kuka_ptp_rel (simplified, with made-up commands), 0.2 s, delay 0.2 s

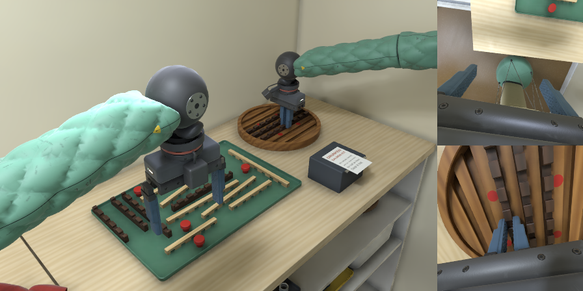R joints 106 45 -124 72 -71 72 -77, 937 -468 37, 0 0 -100, 99 12 0, 11. L joints 113 55 -86 134 -65 97 -99, 507 181 298, 0 0 -100, 0 -100 0, 110. Torso joints 609. Camera 32 442 769, 69 -48 -54, -59 -81 -4

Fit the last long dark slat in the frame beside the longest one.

R: PTP_REL {A1 0.01, A2 0.02, A3 0.00, A4 0.07, A5 -0.02, A6 -0.02, A7 0.06}
R: GRIP(26.5)
